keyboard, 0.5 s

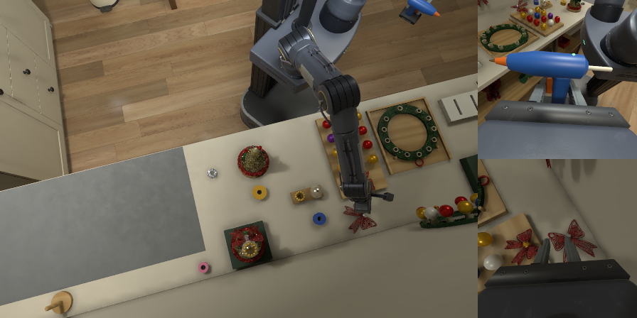R 488 1113 89, 52 84 -16, -18 -8 -98, 29. L 729 1039 889, -53 57 -63, -77 0 64, 42. Base. Camera 2039, 0 97 23, 100 0 0

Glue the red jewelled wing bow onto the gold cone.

R> a3 f8 s13 i3 q1 L> x3
